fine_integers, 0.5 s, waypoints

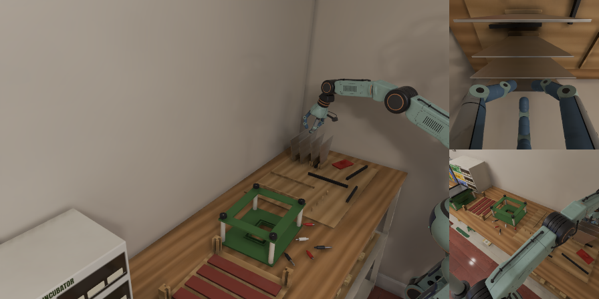R 742 -179 1021, 31 0 -95, 48 87 15, 29, tips 0 -23 145, 19 11 145, -19 11 145. Base. Camera 57 1498 1739, 54 -72 -44, -80 -60 2
74167,-17873,102099,7336,27418,1127,2865,0,-2302,14538,1910,1115,14472,-1898,1080,14496,0,0,0

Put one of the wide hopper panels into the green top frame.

74304,-17830,101400,7291,27409,1135,1391,0,-1507,14341,1035,580,14245,-939,556,14172,0,1,0
